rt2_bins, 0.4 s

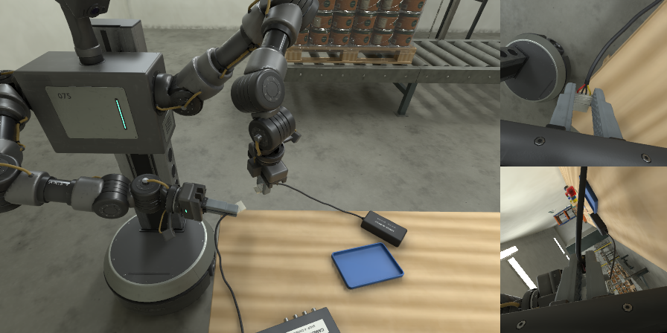R 405 409 92, 15 98 -11, -30 -6 -95, 7. L 318 486 93, -21 -3 -98, 87 45 -21, 21. Camera 855 445 599, -77 1 -64, 0 100 1

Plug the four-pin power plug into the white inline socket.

0 128 128 128 128 128 128 255 163 115 137 129 143 147 254
